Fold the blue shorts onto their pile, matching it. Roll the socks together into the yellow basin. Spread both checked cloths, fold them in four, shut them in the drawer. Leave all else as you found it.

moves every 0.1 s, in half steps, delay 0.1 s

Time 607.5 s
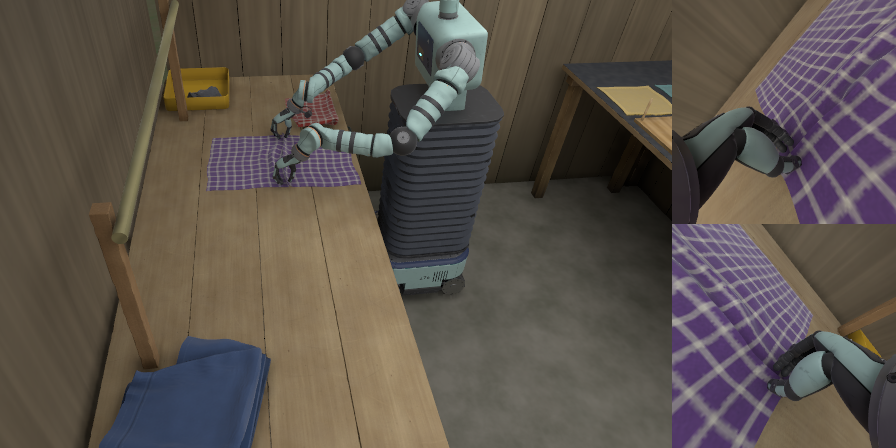C541 R458769688500600500401500485011t512526604i518549606m503551605e526716751 L466769617499600500599501515013t513475604i517449605m503449605e562721608

Rt500504500i500494499m500496500 Lt500496500i500506500m500504500
Rt500504500i500494499m500495500 Lt500495500i500506500m500504500
Rt500505500m500495500 Lt500495500i500503500m500505500
Rt500506500i499495499m500495500 Lt500494500i500500499m500505500
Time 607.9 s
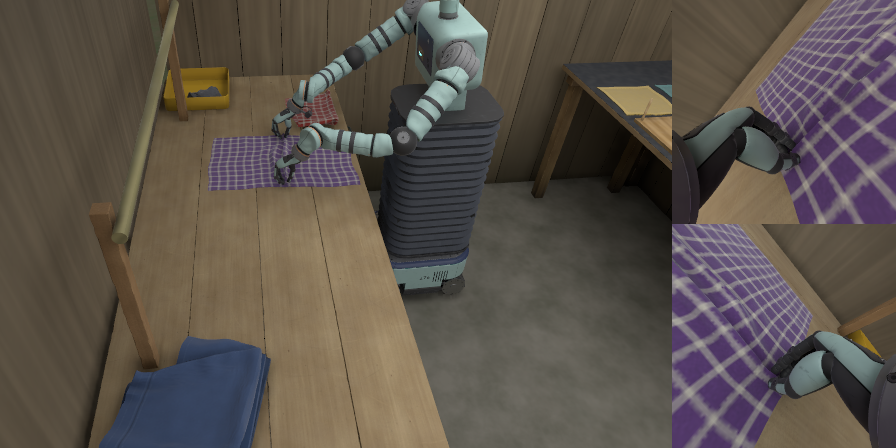C541 R458769688500600500401500485005t512527605i519544606m503547605e526716751 L466769617499600500599501515005t513471605i517454606m503454605e562721608

Rt500501500i499494499m500494500 Lt500494500m500505500
Rt500501499m500494499 Lt500497499m500506500
Rt502518494i498489496m500494497 Lt500490496i500507498m500503498
Rt504532486i497482491m501491494 Lt502475489i499517493m501507495
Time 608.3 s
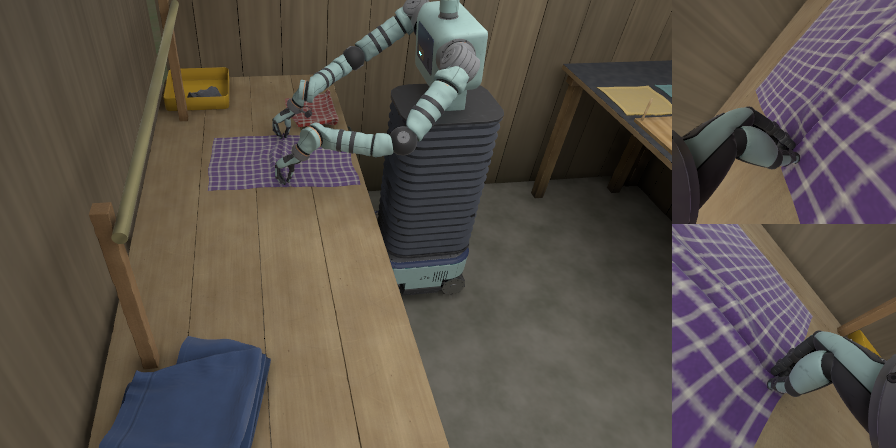C541 R458769688500600500401500485003t513526605i518542605m503542606e526716751 L466769617500600500599500515002t513471605i517454605m503458606e562721608

Rt506542476i497475485m501488491 Lt504463480i498524488m501511493
Rt506541477m501488492 Lt505462477i498524486m501512492
Ri497478486 Lt505465478m500512493
Lt506472481
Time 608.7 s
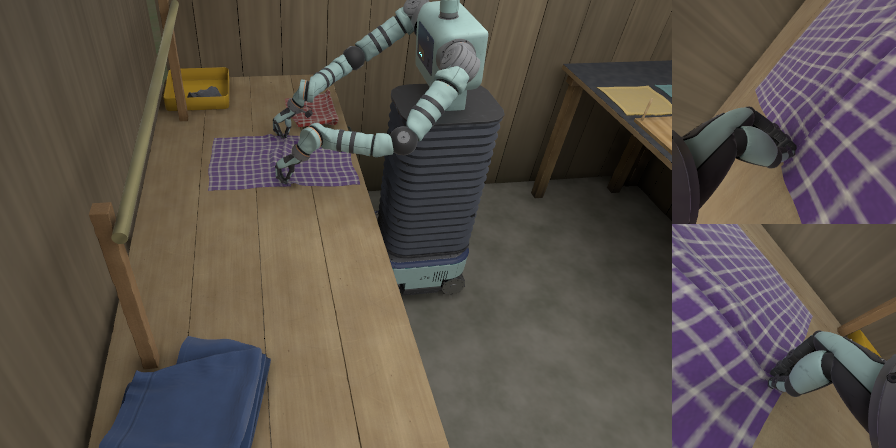C541 R458769688500600500401500485000t512529605i518539605m505541604e526716751 L466769617500600500599500515000t512460602i518459604m505460604e562721608

R502508501 Li498520488
hold
hold
Li498519488
hold
